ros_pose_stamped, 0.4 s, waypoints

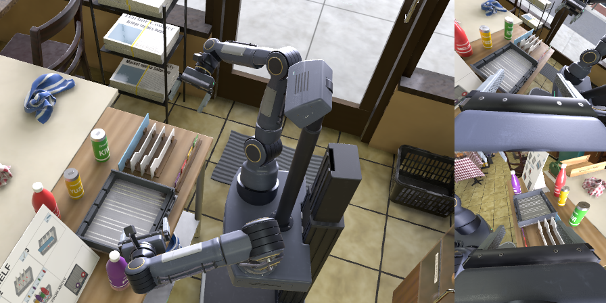R 353 -295 1104, 39 80 -46, 89 -45 -3, 110. L 417 225 1117, 11 -86 -50, -94 -26 24, 110. Base. Camera 247 911 2383, -3 -62 -79, -100 -5 8
right_pose: {position: {x: 0.3534, y: -0.2946, z: 1.1042}, orientation: {x: -0.730, y: -0.441, z: -0.437, w: 0.284}}
right_gripper: {position: 0.1100}
left_pose: {position: {x: 0.4167, y: 0.2248, z: 1.1171}, orientation: {x: 0.722, y: -0.476, z: 0.329, w: 0.380}}
left_gripper: {position: 0.1100}
base: {forward: 0.0000, left: 0.0000, turn_left: 0.000}

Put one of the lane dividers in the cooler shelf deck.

right_pose: {position: {x: 0.3536, y: -0.2943, z: 1.1046}, orientation: {x: -0.730, y: -0.441, z: -0.437, w: 0.284}}
left_pose: {position: {x: 0.4185, y: 0.2045, z: 1.1078}, orientation: {x: 0.715, y: -0.488, z: 0.326, w: 0.380}}
left_gripper: {position: 0.0700}
